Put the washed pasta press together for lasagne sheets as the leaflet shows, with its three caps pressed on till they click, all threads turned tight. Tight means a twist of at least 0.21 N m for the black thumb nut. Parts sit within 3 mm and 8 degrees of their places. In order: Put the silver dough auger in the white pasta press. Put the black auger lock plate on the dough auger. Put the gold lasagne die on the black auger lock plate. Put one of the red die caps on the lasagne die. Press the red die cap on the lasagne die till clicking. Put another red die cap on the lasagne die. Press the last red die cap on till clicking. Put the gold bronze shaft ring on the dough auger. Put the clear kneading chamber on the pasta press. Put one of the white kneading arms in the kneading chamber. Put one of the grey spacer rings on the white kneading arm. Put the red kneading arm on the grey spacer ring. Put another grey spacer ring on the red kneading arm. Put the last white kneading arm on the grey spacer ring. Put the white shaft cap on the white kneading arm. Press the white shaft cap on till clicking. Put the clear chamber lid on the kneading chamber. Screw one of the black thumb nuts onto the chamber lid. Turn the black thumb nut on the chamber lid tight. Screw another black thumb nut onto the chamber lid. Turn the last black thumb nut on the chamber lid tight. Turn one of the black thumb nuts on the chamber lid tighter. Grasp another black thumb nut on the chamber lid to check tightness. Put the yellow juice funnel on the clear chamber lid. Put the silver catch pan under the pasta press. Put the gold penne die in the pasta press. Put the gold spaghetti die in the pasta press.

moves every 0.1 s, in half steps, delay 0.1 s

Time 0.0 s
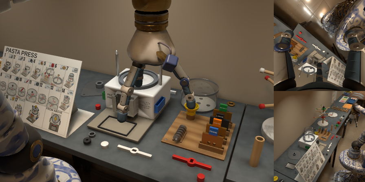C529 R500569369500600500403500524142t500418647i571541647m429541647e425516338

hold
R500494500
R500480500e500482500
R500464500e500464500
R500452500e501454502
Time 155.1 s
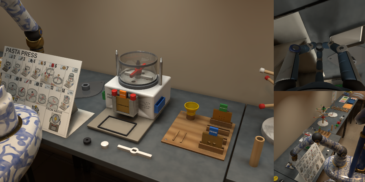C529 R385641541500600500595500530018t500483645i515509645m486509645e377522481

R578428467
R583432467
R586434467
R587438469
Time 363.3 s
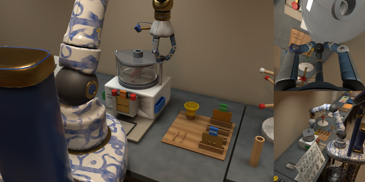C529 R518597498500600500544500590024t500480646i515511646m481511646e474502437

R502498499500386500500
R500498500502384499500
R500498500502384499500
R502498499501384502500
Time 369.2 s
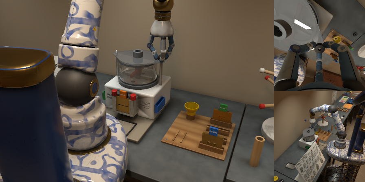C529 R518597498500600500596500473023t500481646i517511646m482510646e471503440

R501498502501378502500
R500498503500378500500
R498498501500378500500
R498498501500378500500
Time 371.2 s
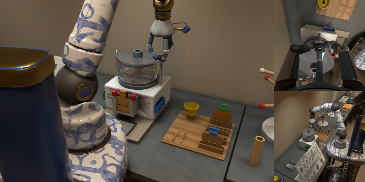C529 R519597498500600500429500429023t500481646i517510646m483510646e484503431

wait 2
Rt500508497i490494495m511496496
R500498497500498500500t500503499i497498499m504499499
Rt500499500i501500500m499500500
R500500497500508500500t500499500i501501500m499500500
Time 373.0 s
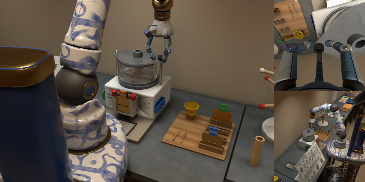C529 R518597498500600500486500599036t500474646i523513647m478513646e476502436

R501500502498622501500
R500500500500624500500
R500500500499624498500
R500500500500622500500
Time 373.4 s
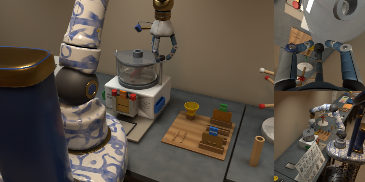C529 R518597498500600500568500573036t500474646i523513647m478513646e473502438

R501500502500622500500
R502500499500622500500
R502500499499622498500
R500500500499622498500
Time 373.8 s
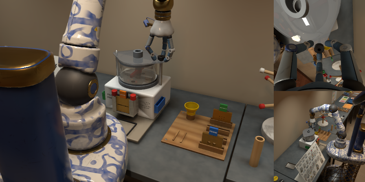C529 R519597498500600500600500493036t500474646i523513647m478513646e471502440

R500498500500622500500
R502500499500622500500
R502500499498622501500
R500500500498622501500t500502500i498499500m501499500
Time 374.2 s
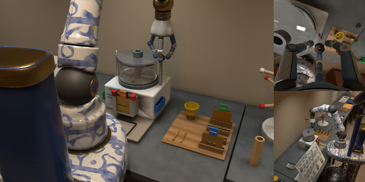C529 R519597498500600500558500419036t500474646i523513647m478513646e468503442

R500500500499622498500t500504500i496498500m503498500
R500500500499614498500t500504500
R500500500500574500500t500504500i496497500m503498500
R500500500500528500500t500504500i496497500m503498500
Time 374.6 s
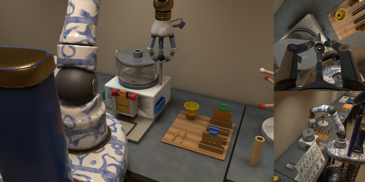C529 R519597498500600500479500402029t500478646i519511647m480511646e465504444

Rt500504500i498499500m503498500
R500500500500492500500t500499500m500501500
R500500500500450500500t500504498i493497497m505498498
R500500500500406500500t500508496i488493494m510495495
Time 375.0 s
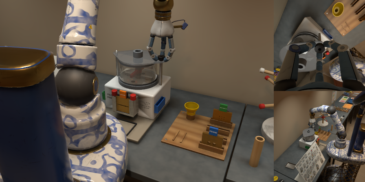C529 R519597498500600500479500402027t500479647i518511647m481511647e466503444

R500498500500382500500
R500498500500376500500t500508497i489492494m511495495
R500498500503376500500t500509496i488491494m513494494
R500498500503378500500t500510496i488491493
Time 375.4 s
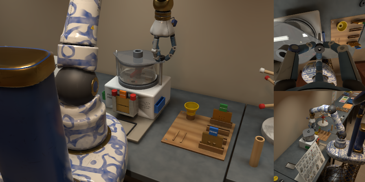C529 R519597498500600499559499419024t500480646i516510646m482510646e469503442

R500498500501378502500
R498498501500378500500m514495494
R498498501500380500500i489491494
R500498500500378500500
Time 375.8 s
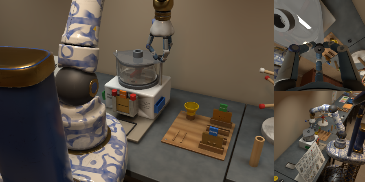C529 R518597498500600500600500494023t500480646i516510646m482509646e471502439

R500498500501376502500
R500498500501376502500
R498498501501378502500
R498498501500378500500
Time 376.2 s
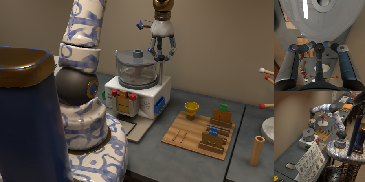C529 R518597498500600500575500566023t500480646i517510646m482509646e473502438

R498498501502376499500
R500498500501378502500
R500498500501378502500
R498498501500378500500
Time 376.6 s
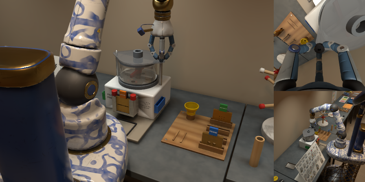C529 R518597498500600500496500600023t500480646i517510646m482509646e475502436

R498498501500378500500i489490493
R500498500501378502500
R500498500501378502500e519502485
R499498498500378500500
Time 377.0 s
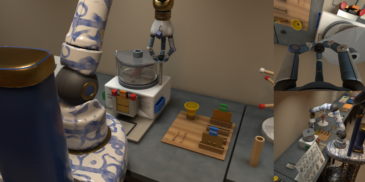C529 R519597498500600500414500551023t500480646i517509646m483509646e479502434

R500498500500378500500
R500498500501378502500
R500498500501378502500
R500498500502386499500
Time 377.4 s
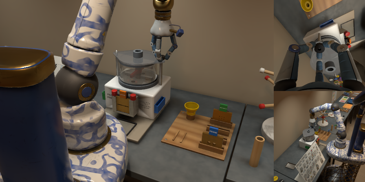C529 R519597498500600500406500466023t500480646i518508646m483510646e483503432

R500498500502426499500
Ri487492493m511494494
R502498499t500509496i489493495m509495496
R502498499500500500500t500507497i491494496m507496497
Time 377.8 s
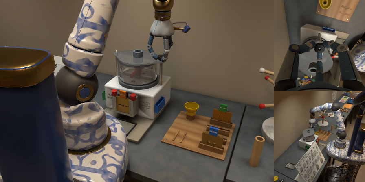C529 R519597498500600500429500429023t500480646i518509646m483510646e484503431

hold
Rt500505498i494495497m506497497
Rt500502499i498498499m502499499
Rt500499500i501500500m500500499
Rt500499500m499500500
R500498500500508500500t500498500i502501500m499501500
R500498500500548500500t500498500i502501500m499501500
R499500498500594500500t500497500i503502500m497502500
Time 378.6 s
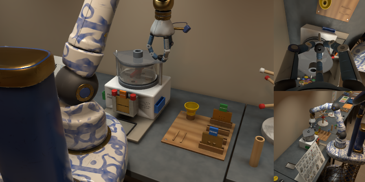C529 R519596498500600500425500434029t500478646i520510647m480511646e483503431

R499500498498616501500t500497500i503502500
R497500500498622501500m498501500
R498500501500622500500i501502500
R500500500500622500500t500499500m499500500
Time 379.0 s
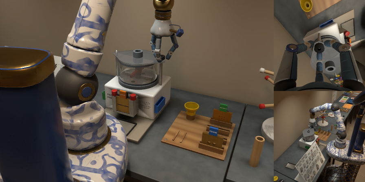C529 R519596498500600500400500499035t500475646i522512647m478513646e481503432

R500500500499624498500
R498500501497624500500
R498500501498622501500
R500498500500622500500
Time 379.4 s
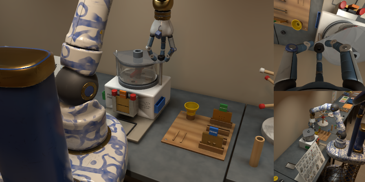C529 R518596498500600500446500584036t500474646i523513647m477513646e477502435

R500498500500620500500
R500500500500622500500
R500500500499624498500
R500500500499622498500
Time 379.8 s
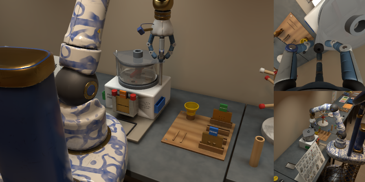C529 R518596498500600500530500595036t500474646i523513647m477513646e474502437

R500500500500624500500
R501500502500622500500
R501500502500622500500
R500500500500622500500
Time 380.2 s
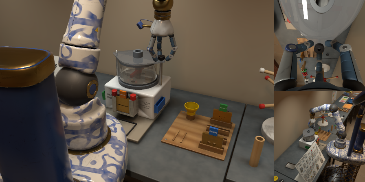C529 R518596498500600500588500547036t500474646i523513647m477513646e472502438

R502500499500624500500
R502500499498620501500
R502500499498622501500
R502500499499622498500
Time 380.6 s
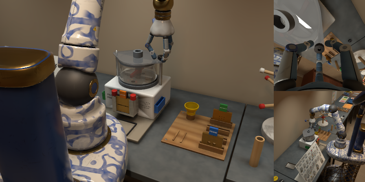C529 R519596498500600500592500461036t500474646i523513647m477513646e470503440

R500500500499624498500
R500500500500622500500t500502500i497498500m502499500
R500500500500622500500t500505500i495497500m504498500
R502498499499614498500
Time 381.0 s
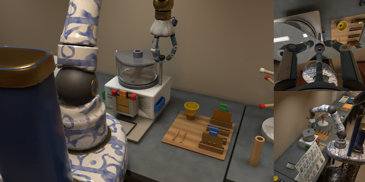C529 R519596498500600500517500401034t500475646i521512647m478512646e466503443

R500498500499572498500t500505500i495497500m504498500
R500500500500528500500t500505500i495497500m504498500
Rt500505500i499500499m499500500
R500500500500492500500t500501499i495498498m502498499
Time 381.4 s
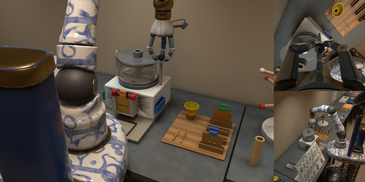C529 R519596498500600500474500403026t500480647i518510648m481511647e465504444

R498500501500450500500t500505497i490495495m508495496
R498500501500406500500t500509496i485492493m514492494
R498500501500384500500t500510495i485491492m515492493
R498498501500378500500
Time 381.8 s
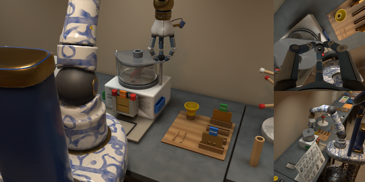C529 R519596498500600500508500400024t500481646i517510647m481510646e466503443

R499498498501378502500
R499498498501378502500m515493493
R499498498501378502500i486492493
R500498500500376500500
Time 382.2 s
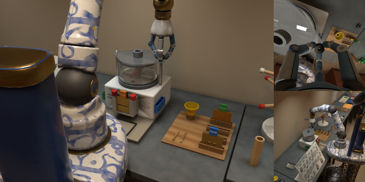C529 R519596498500600500582500443023t500481646i517509647m482510646e469503441

R500498500502378499500
R499498498503380500500
R499498498501378502500
R500498500500376500500
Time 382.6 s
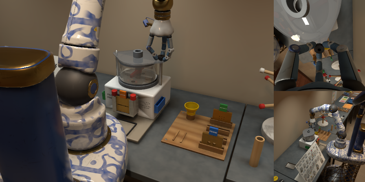C529 R518596498500600500593500537023t500481646i517509647m482510646e472502438

R500498500500376500500
R500498500500378500500
R500498500501380502500
R500498500501378502500
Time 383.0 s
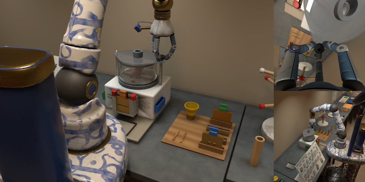C529 R518596498500600500530500596023t500481646i516509647m482509646e475502436

R500498500500376500500i487492493m515495493
R500498500500376500500
R500498500500378500500e519502488
R501498502500378500500
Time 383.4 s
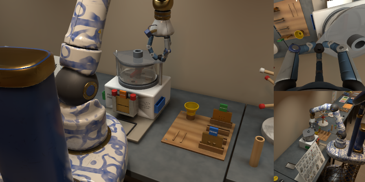C529 R518596497500600500454500589023t500481646i517508647m482510646e477502435

R501498502500378500500
R501498502501378502500
R501498502501378502500
R500498500501376502500
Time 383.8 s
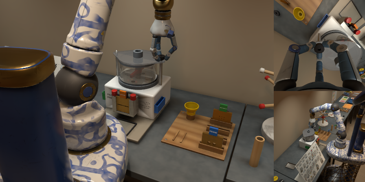C529 R519596497500600500400500510023t500481646i517508647m483510646e481503432

R500498500502378499500
R500498500502386499500
R500498500500426500500
hold
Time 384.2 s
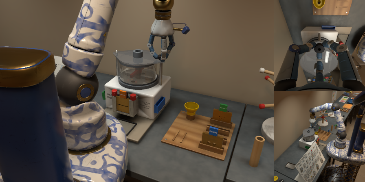C529 R519596498500600500426500433023t500481646i517508647m483510646e483503431

R500498500500496500500t500509497i488495495m512495495
Rt500507498i490496496m510496496
Rt500505498i492497497m507497497
Rt500502499i497498499m503499499
R498498501500498500500t500499500i500499500m500500499
Rt500499500i501500500m499500500
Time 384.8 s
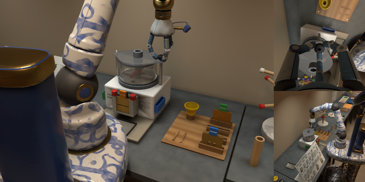C529 R519596498500600500429500429025t500480646i518509647m481511646e483503431

R500500500500508500500t500498499i501501499m499501499
R499500498500548500500t500498499i502501499m498501500
R499500498500588500500t500496500i503502499m497502500
R500500500500608500500t500497500i503502500m498501500
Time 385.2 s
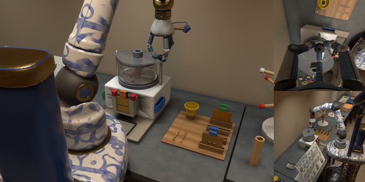C529 R519596498500600500416500446029t500478646i520510647m480512646e482503431

R500500500500612500500i503502500
R498500501500612500500t500498500i502502500m499500500
R497500500500612500500t500498501i501502500
R500500500500614500500i500501500
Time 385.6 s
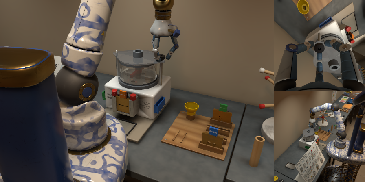C529 R519596498500600500401500514035t500475646i523512647m478513646e480503433

R500498500498614501500
R500498500498614501500
R498500501499614498500
R498500501499612498500
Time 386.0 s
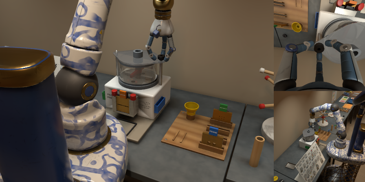C529 R518596498500600500443500582037t500474647i523513647m478513646e477502434

R498500501500612500500
R500500500500612500500
R500500500500612500500
R500500500500614500500
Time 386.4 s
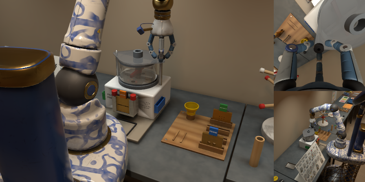C529 R518596498500600500530500595037t500474647i523513647m478513646e474502436

R500500500498614501500
R502500499498612501500
R501500502500612500500
R501500502499612498500
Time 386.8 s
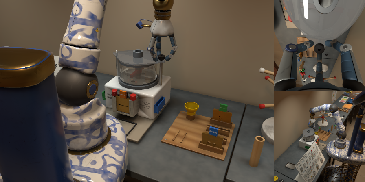C529 R518596498500600500586500552037t500474647i523513647m478513646e473502438

R500500500499612498500
R502498499500612500500
R502498499500612500500
R500500500500612500500
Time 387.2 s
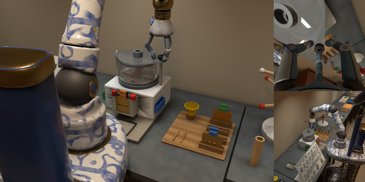C529 R519596498500600500593500463037t500474647i523513647m478513646e470503440

R501500502499614498500t500503500i497499500m501499501
R502500499499612498500t500505500i495498500m503498501
R500500500500604500500t500505500m504498500
R500500500500568500500t500505500i495497500m505497500
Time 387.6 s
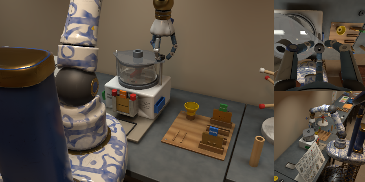C529 R519596498500600500537500407031t500477647i520512647m479512647e467503442

R500500500500526500500t500505500i495497500m505497500
Rt500501500i495497500m501500500
R500500500500492500500t500503499i496498498m505497498
R500500500500454500500t500508497i491495495m510494495
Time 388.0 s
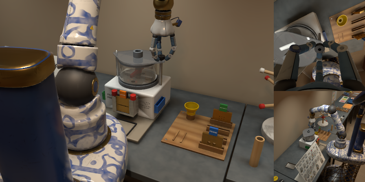C529 R519596498500600500517500401026t500480647i518510648m481511648e467503443

R500500500500414500500t500509496i490495494m511493494
R500498500500392500500i490494495m512494494
R500498500500388500500t500509495i489493494m513493493
R500498500501388502500t500510495i488492493m514493493
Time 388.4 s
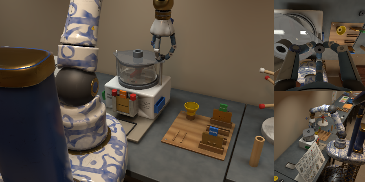C529 R519596498500600500571500429024t500481647i516510646m482510647e469503441

R500496500501388502500t500511495m515493492
R500496500502390499500
R500496500502390499500m515493493
R500496500501388502500
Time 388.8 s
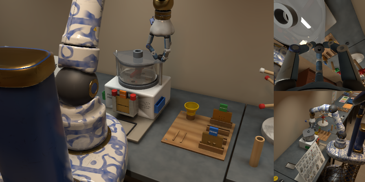C529 R518596498501600500600499502023t500481646i516510646m482510646e471502439

R500496500501388502500
R500496500500390500500
R500496500502390499500
R500496500500390500500
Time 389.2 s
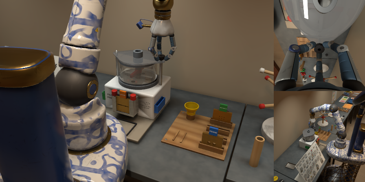C529 R518596498500600500574500567023t500480646i516509646m482510647e473502438

R500494500501388502500
R500494500501388502500
R500494500503396500500
R498494501500434500500
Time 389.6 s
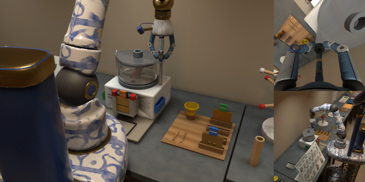C529 R518596497500600500494500600023t500480646i517509646m482510647e476502435

R498496501500474500500
hold
hold
R498494501500454500500
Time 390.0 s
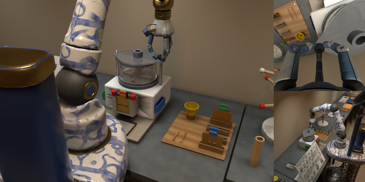C529 R518596497500600500474500596023t500480647i517509646m482510647e476502435

R500494500500416500500
R500494500500434500500
R498494501
hold
